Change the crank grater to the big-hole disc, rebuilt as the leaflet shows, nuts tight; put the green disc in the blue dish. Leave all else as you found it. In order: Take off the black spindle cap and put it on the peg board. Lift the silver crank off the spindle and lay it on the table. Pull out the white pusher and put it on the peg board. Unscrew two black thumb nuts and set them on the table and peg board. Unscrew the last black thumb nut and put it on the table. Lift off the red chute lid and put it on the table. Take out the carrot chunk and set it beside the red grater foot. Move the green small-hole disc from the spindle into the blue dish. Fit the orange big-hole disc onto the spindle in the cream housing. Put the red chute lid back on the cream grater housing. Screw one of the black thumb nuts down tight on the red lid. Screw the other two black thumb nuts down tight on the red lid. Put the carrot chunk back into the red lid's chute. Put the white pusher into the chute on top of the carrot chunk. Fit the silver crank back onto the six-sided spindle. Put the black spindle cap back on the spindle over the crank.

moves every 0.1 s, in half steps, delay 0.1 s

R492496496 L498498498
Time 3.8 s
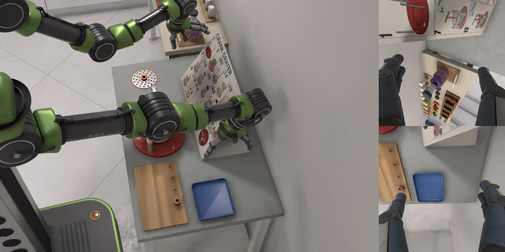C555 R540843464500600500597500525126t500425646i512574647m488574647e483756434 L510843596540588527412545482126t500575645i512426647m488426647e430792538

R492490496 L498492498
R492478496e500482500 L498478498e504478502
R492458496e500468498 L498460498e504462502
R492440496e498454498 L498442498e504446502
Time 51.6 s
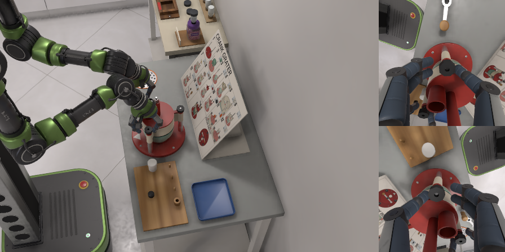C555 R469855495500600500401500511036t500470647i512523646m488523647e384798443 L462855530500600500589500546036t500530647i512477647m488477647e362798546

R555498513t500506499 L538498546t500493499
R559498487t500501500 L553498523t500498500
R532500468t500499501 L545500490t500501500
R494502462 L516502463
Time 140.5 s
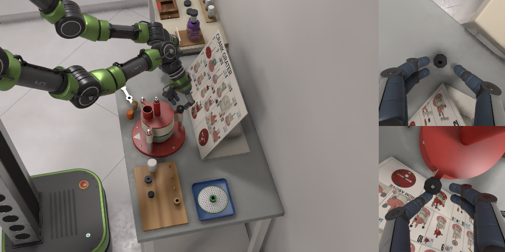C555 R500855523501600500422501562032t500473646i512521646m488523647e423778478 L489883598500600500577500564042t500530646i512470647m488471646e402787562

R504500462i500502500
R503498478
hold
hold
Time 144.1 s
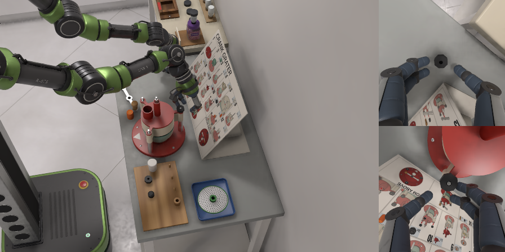C555 R505856521500600500421500562032t500475645i512529648m488520646e428774479 L489883598500600500577500564042t500530646i512470647m488471646e402787562

R455496489i500497499m500504501
R482494463i500501500
R501496454t500498500i500504501m500504500
R504500460
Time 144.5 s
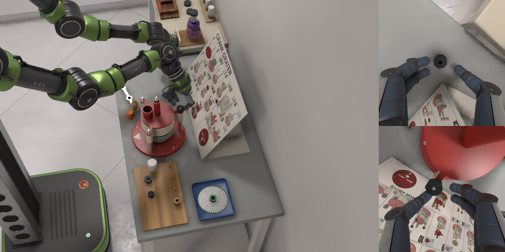C555 R500856522501600500421501562033t500473646i512522646m488523647e422779477 L489883598500600500577500564042t500530646i512470647m488471646e402787562

R501498474500498502500m500502500
R501496490500480500500
R500496498500460500500i500501500
R500498498500440500500
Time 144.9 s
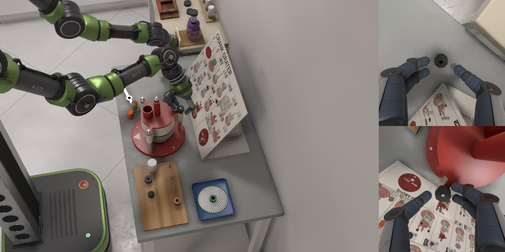C555 R500856517500600500416500555035t500473645i512525647m488526647e420782473 L489883597500600500577500564042t500530646i512470647m488471646e402787562

R498498498500428500500
R498498496500426500500
R498500498500434498500t500504500i500495500m500496500
R500500498500454498500t500510500m500495500
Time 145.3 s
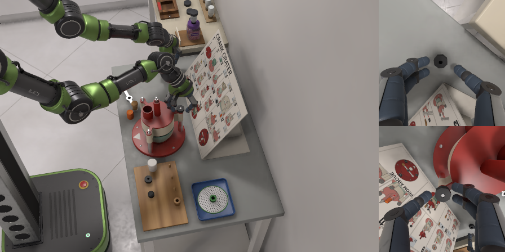C555 R500856518500600499402500518035t500473645i512525647m488525647e416786468 L489883598500600500577500564042t500530646i512470647m488471646e402787562

R500502500t500505500i500495500m500495500
Rt500505500i500495500m500495500
Rt500499500i500495500m500495500
Rt500501500i500499500m500499500
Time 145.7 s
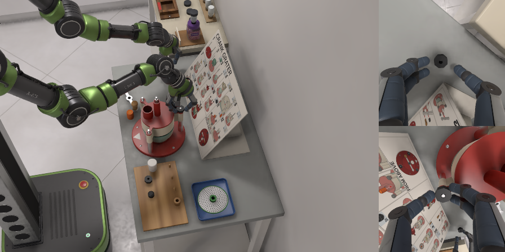C555 R500856518500600499400500507024t500479645i512520647m488520647e415787467 L489883598500600500577500564042t500530646i512470647m488471646e402787562

Rt500512496i500491497m500492497
Rt500524489i500483493m500484493
Rt500527487i500480492m500481492
Rt500521490i500483493m500484494
Rt500523489i500480492m500482493
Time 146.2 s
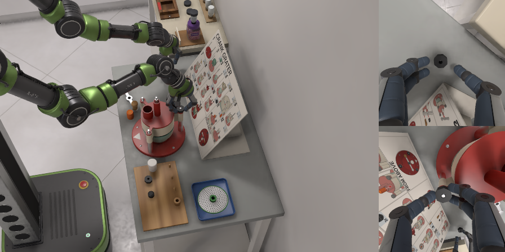C555 R501856518500600499400500507019t500482644i512519646m488518646e415787467 L489883598500600500577500564042t500530646i512470647m488471646e402787562

hold
R498498498502502500500
R498498498502514500500
R498498498500528500500
R498498498500544498500
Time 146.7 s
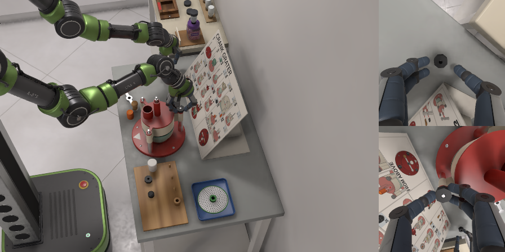C555 R501856518500600500401500511019t500482644i512519646m488518646e415787467 L489883598500600500577500564042t500530646i512470647m488471646e402787562

R498498498500554498500
R498498500500560498500
R498498500500562500500
R498498500500562500500
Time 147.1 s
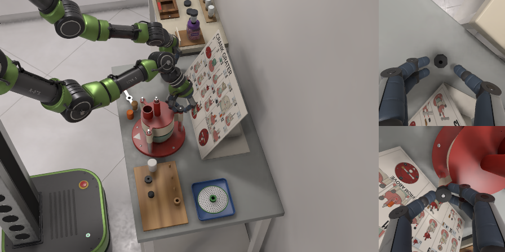C555 R500856518500600500408500539019t500482644i512519646m488518646e418785470 L489883598500600500577500564042t500530646i512470647m488471646e402787562

R498498500500562500500
R498496500500562500500
R498496500500562500500
R498496500500562500500
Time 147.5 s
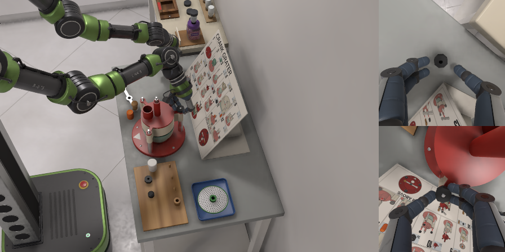C555 R500856517500600500427500568020t500482644i512518646m488518646e422780475 L489883597500600500577500564042t500530646i512470647m488471646e402787562

R500496502498560498500
R500496502498548498500
R502496502500534498500 L498498500
R504496502500524500500i500484493m500480492
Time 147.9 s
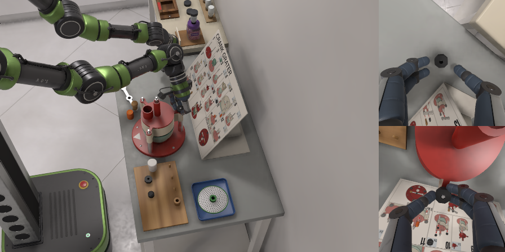C555 R500856517500600499450501587018t500482644i512516645m488519646e428774480 L489883597500600500577500564042t500530646i512470647m488471646e402787562

R504496502502518500500
R504496502502516500500i500486494
R504496502502516498500
hold
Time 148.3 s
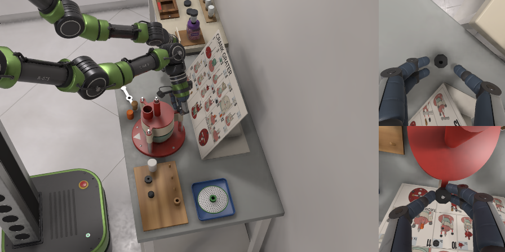C555 R500856517500600499460500592018t500482644i512515645m488520646e430771482 L489883598500600500577500564042t500530646i512470647m488471646e402787562

hold
hold
hold
R498498498500500500500
hold
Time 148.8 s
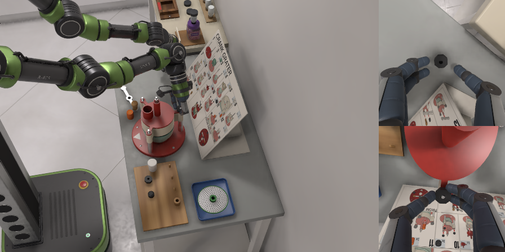C555 R499856517500600499462501593018t500482644i512515645m488520646e431770482 L489883598500600500577500564042t500530646i512470647m488471646e402787562

hold
hold
R498498498500500500500
hold
hold
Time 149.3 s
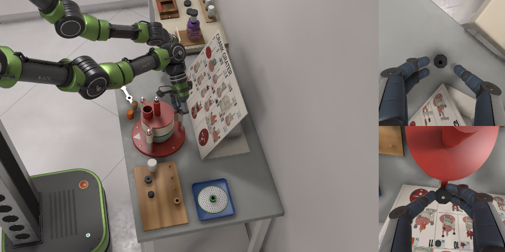C555 R499856517500600499462501592018t500483644i512515645m488520646e430771481 L489883598500600500577500564042t500530646i512470647m488471646e402787562

hold
hold
R498498498500500500500
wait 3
Rt500514495i500492497m500487496
Rt500502499i500499499m500498499
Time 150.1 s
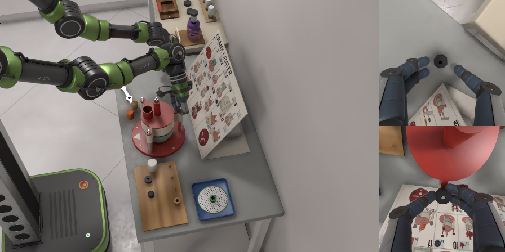C555 R499856517500600499461501592018t500483644i512515645m488520646e430772481 L489883598500600500577500564042t500530646i512470647m488471646e402787562

Rt500499500i500501500m500501500
Rt500498500i500502500m500502500
Rt500497500i500503500m500503500
Rt500495500i500508500m500505500
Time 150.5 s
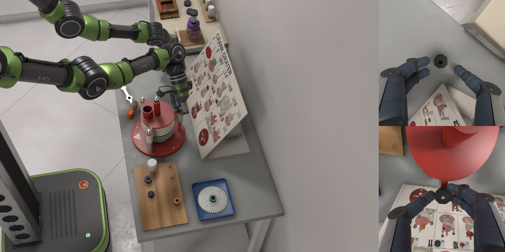C555 R499856517500600499461501592023t500480644i512518645m488523646e430771481 L489883598500600500577500564042t500530646i512470647m488471646e402787562

Rt500493501i500509501
hold
hold
hold
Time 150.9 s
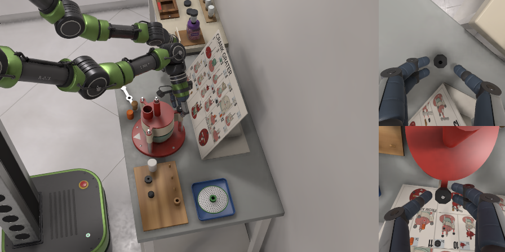C555 R499856517500600499461501592036t500473645i512526646m488527646e430771481 L489883598500600500577500564042t500530646i512470647m488471646e402787562

R498498498t500501500i500499500m500499500
R502496500502502500500t500505499i500496500m500497500
R506494502502496498500t500501500i500499500m500500501
R504494502502472498500t500499500m500500501
R500496500500442500500
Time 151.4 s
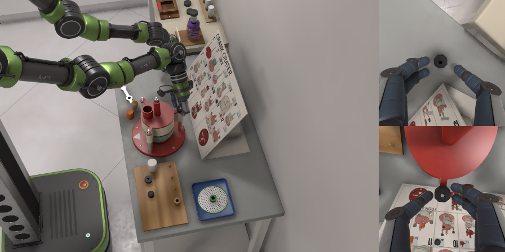C555 R500856518500600500460500592032t500475645i512524646m488526647e431771482 L489883598500600500577500564042t500530646i512470647m488471646e402787562

R498498498500414500500i500501500
R496498496500396500500
R496498496500388500500
R498498496500390498500
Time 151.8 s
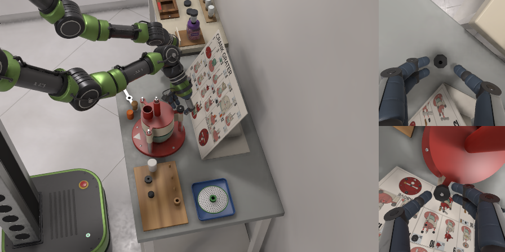C555 R500856518499600500423500563035t500473645i512525646m488526647e424779476 L489883598500600500577500564042t500530646i512470647m488471646e402787562

R500498496500400498500
R500498496500418498500
R500498498500448498500
R498498498t500506500i500495500m500494499
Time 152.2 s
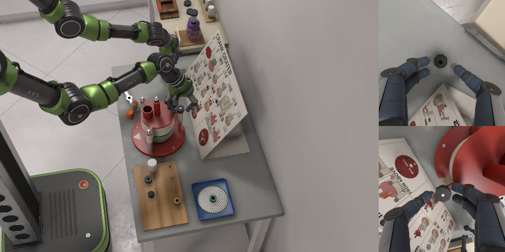C555 R500856518500600499401500514035t500473645i512525646m488526647e416786468 L489883598500600500577500564042t500530646i512470647m488471646e402787562

R498500498t500509500
Rt500504500m500494499
Rt500504500i500495500m500495500
Rt500499500i500495500m500496500
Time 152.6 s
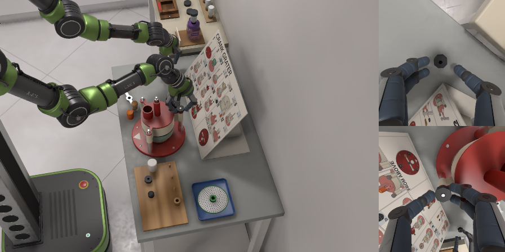C555 R500856518500600499400500507024t500479645i512520647m488519647e415787467 L489883598500600500577500564042t500530646i512470647m488471646e402787562

Rt500502500i500498500m500499500
Rt500515494i500490496m500490496
Rt500526488i500482492m500482492
Rt500527486i500480491m500480491
Rt500524488i500480492m500481493
hold
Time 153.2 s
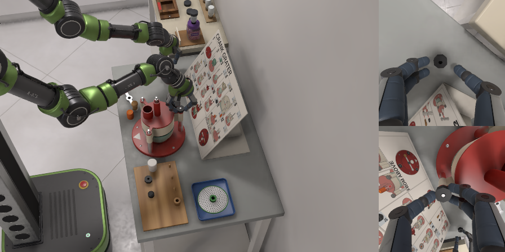C555 R500856518500600499400500507019t500482644i512519646m488518646e415787467 L489883598500600500577500564042t500530646i512470647m488471646e402787562

Rt500525488i500478491m500480492
hold
R496496496
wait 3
R496496496500514500500
R496496496500530500500
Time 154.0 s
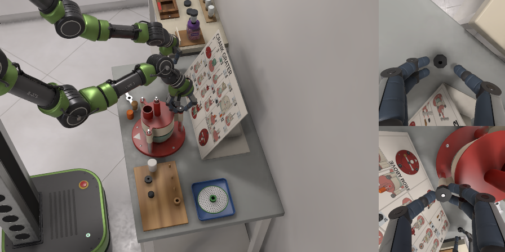C555 R500856518500600499400500507019t500482644i512519646m488518646e415787467 L489883598500600500577500564042t500530646i512470647m488471646e402787562

R496496496500546500500
R496496498500554498500
R496496498500560498500t500525488i500480492
R498496500500562498500i500482492
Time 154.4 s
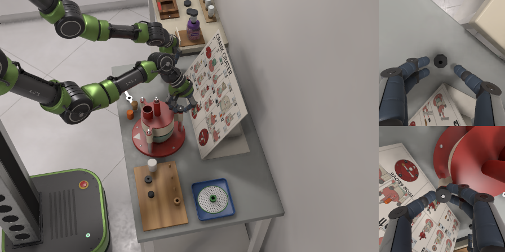C555 R500856517500600500406500535018t500482644i512516645m488519646e417785470 L489883598500600500577500564042t500530646i512470647m488471646e402787562

R500496502500562500500t500524489i500484494
R500496502500562500500i500486494
R500496502500564498500
R500496502500562498500t500522490i500487495
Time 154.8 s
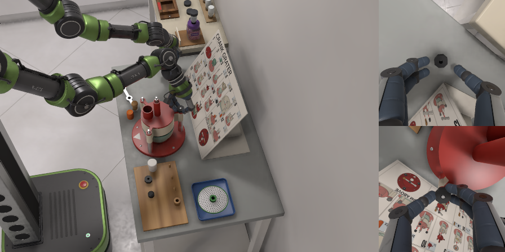C555 R500856517500600500420500561018t500482644i512515645m488520646e421782473 L489883598500600500577500564042t500530646i512470647m488471646e402787562

R500496502500552498500
R502494502500540500500i500488495
R502494504500530500500
R498498498500492500500i500489495
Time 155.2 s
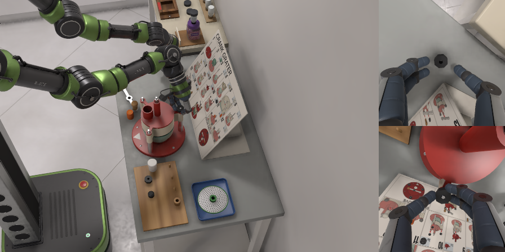C555 R500856517500600499439500580018t500482644i512514645m488520646e425777477 L489883598500600500577500564042t500530646i512470647m488471646e402787562

hold
hold
hold
R498498500
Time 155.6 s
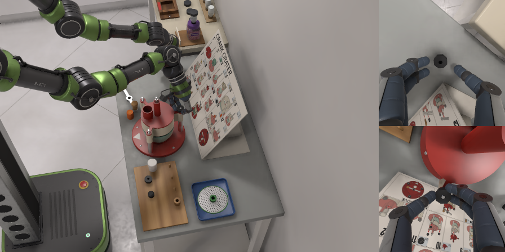C555 R500856517500600499435500576018t500482644i512514645m488520646e424778477 L489883598500600500577500564042t500530646i512470647m488471646e402787562

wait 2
Rt500513495i500493497m500487495
Rt500502499i500499499m500498499
R498490500t500499500i500501500m500501500
R498472500t500498500i500503500m500502500
R498454496t500497500i500504500m500503500
R499442484t500494500i500508500m500506500
